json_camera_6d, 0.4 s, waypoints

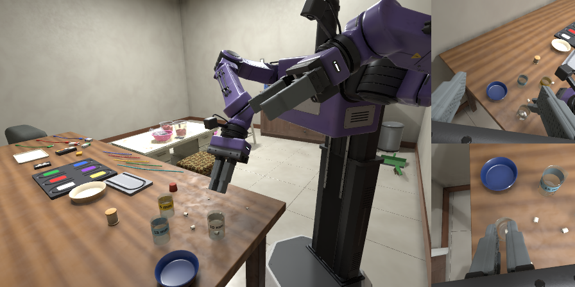R 6 106 536, -29 94 -19, -82 -14 56, 14. L 80 -63 371, -84 54 11, -3 -23 97, 94. Camera 1180, -5 -95 -32
{"right": {"position": [0.006, 0.106, 0.536], "rotation": [-0.497, -0.313, -0.809, -0.818, -0.143, 0.558], "gripper": 0.014}, "left": {"position": [0.080, -0.063, 0.371], "rotation": [-0.547, -0.810, -0.210, -0.026, -0.234, 0.972], "gripper": 0.094}}

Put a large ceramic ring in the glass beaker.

{"right": {"position": [0.027, 0.052, 0.552], "rotation": [-0.499, -0.309, -0.810, -0.818, -0.142, 0.558], "gripper": 0.014}, "left": {"position": [0.081, -0.063, 0.371], "rotation": [-0.547, -0.810, -0.210, -0.027, -0.233, 0.972], "gripper": 0.094}}
